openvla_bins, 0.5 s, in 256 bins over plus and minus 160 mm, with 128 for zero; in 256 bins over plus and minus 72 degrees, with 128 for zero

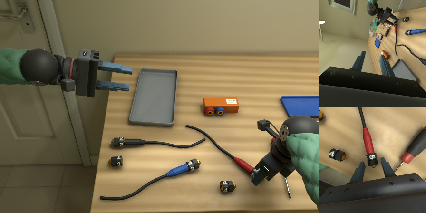R 285 191 821, -14 62 77, 76 -43 48, 46. L -86 -70 755, 97 11 21, -22 75 62, 42. Camera 1545, 1 -73 -68

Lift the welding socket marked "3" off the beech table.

104 92 105 128 110 111 107 128 128 128 128 128 128 98
